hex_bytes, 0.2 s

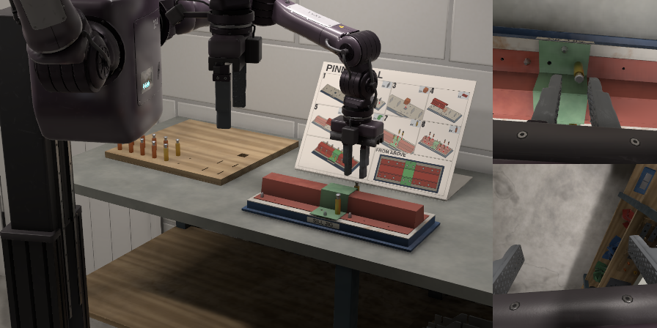R -25 345 1226, 0 100 0, 18 0 98, 110. L 245 642 1756, 1 100 1, 83 0 -55, 27. Base. Camera 746, 0 33 94, 100 1 0

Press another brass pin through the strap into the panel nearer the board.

8027FB8008008008000008096A372D7F58007FEC1A800800800
